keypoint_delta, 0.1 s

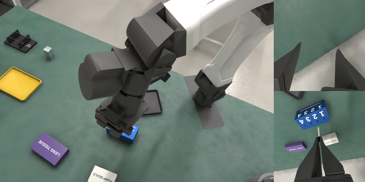R 10 458 205, -20 94 -26, 82 2 -57, 5. L 40 442 -233, 4 100 5, 20 4 -98, 75. Camera 1409, 7 84 54, 100 -8 0

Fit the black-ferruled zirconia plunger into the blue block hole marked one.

R515507496506500498499500503
